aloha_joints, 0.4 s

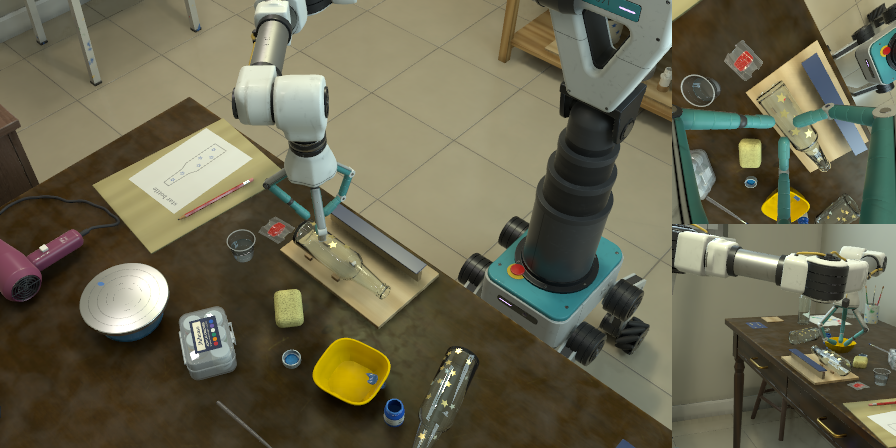R joints 89 47 -82 88 -94 94 106, 575 -210 83, -5 0 -100, -42 91 2, 26, tips 0 -19 167, 17 10 167, -17 9 167. Torso joints 262. Camera 1181 463 1087, -47 -48 -74, -70 72 -3
[1.547, 0.821, -1.427, 1.537, -1.643, 1.648, 1.852, 0.15, 0.000, -0.019, 0.167, 0.017, 0.010, 0.167, -0.017, 0.009, 0.167, 0.262]

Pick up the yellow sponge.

[1.617, 0.764, -1.425, 1.447, -1.610, 1.690, 2.085, 0.15, 0.000, -0.019, 0.167, 0.016, 0.009, 0.167, -0.017, 0.010, 0.167, 0.262]
